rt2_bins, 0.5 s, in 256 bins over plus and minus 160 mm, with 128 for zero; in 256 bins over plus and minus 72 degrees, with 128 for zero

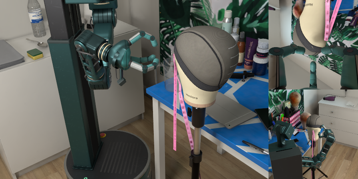R 373 -450 395, 96 27 -8, -24 92 31, 49, tips 0 -33 137, 29 16 137, -28 16 138. Camera 480 -1400 833, -17 84 -51, 98 16 -6

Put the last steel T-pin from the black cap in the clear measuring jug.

0 135 129 129 128 128 128 202 128 137 127 120 123 127 135 124 127
